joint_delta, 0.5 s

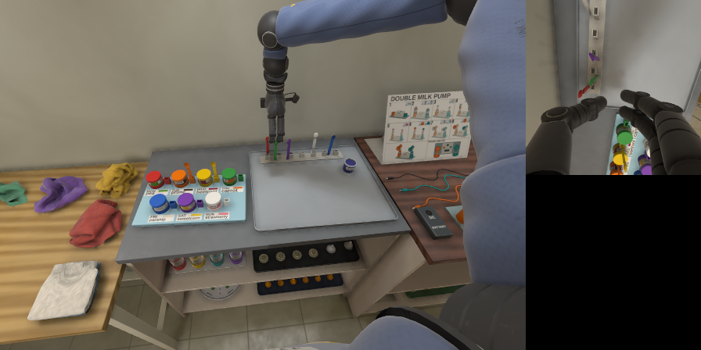R joints 112 36 -119 95 -73 17 -25, 817 -256 191, -3 0 -100, -99 13 3, 20, tips 0 -22 176, 15 21 178, -15 21 178. Torso joints 764. Base. Head -15 46. Camera 136 -28 720, 67 -18 -72, -26 -97 0

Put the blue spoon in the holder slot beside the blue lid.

R509566472450473509510499t500500500i500500500m500500499 B500500500
